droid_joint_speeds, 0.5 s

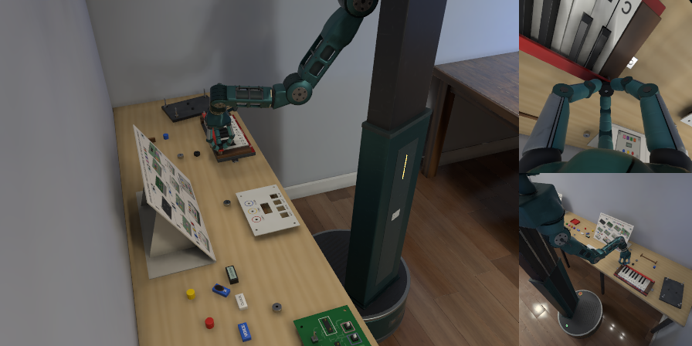R joints -55 27 71 -39 -88 -103, 400 341 67, 0 1 -100, -91 40 0, 17, tips 0 -16 152, 15 9 151, -15 9 152. Torso joints 756. Base. Camera -797 1177 954, 62 -53 -58, -67 -74 -3

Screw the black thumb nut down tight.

[0.08, 0.54, -1.00, 0.38, -0.72, 1.77, 0.91, 0.000, 0.004, -0.004, -0.005, -0.003, -0.006, 0.001, -0.002, -0.001, 0.000, 0.000, 0.000, 0.000]
